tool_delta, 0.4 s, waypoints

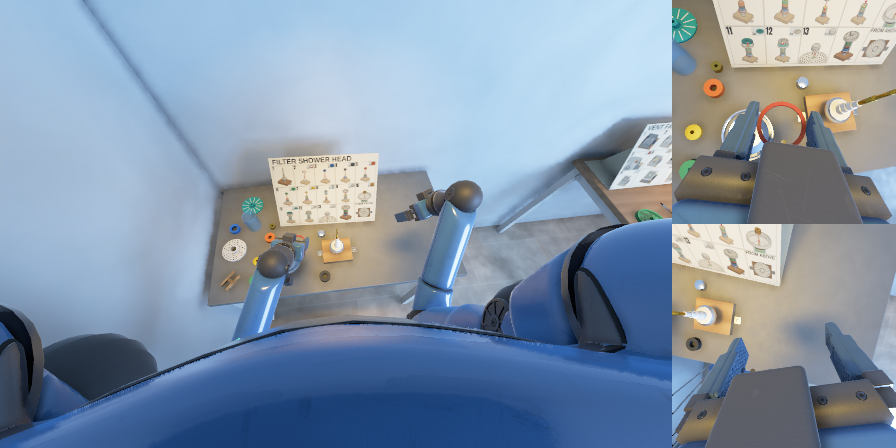R 245 630 395, -20 90 39, 89 0 45, 94. L -133 715 331, 9 76 64, 99 1 -16, 58. Base. Camera 905, 0 88 48, 100 0 0

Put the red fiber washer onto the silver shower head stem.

R500500500 L571631510467501538490 B500500500
